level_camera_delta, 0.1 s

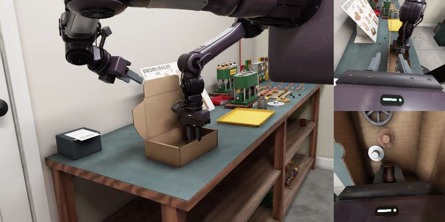R 78 378 1040, 0 100 0, -76 0 65, 25. L -114 123 938, 55 50 67, 77 0 -64, 46. Base. Camera 397, -1 24 97, 100 6 0

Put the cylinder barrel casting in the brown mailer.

R500500500500500500518 L500500500500500500500 B500500500
